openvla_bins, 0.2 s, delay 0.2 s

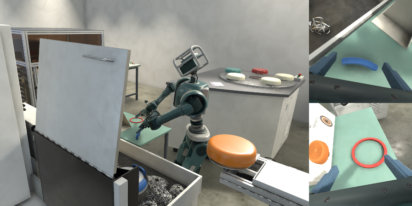R -134 118 2316, -61 43 67, 65 -23 73, 110. L -135 231 2038, -68 66 32, 14 -31 94, 110. Base. Camera 1747, 3 -95 -32

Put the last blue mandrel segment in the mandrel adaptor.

128 128 128 128 128 128 255 125 141 133 128 128 128 255 128 128 128
